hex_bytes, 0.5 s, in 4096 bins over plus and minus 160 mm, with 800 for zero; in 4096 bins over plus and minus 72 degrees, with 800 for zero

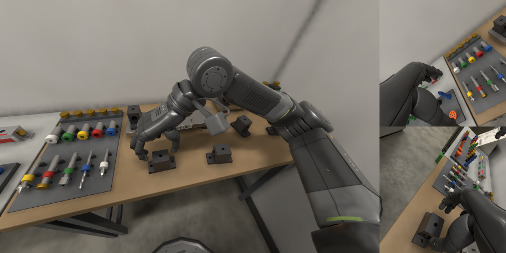R -59 286 182, 0 100 0, -97 0 -25, 58, tips 15 10 125, 24 83 125, 6 83 126, -10 40 66, -22 39 59. L -378 151 80, 0 100 0, 25 0 -97, 96, tips 15 12 123, 21 -106 124, 4 -106 125, -13 -107 122, -28 -104 102. Base. Head -15 31. Camera 363, 5 72 69, 100 -7 0

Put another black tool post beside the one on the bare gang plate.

7FA805910800800800645800800800800800800800800800800800800800800800800800800800800800000800800800800800800800800800800800800800800800800800800800800
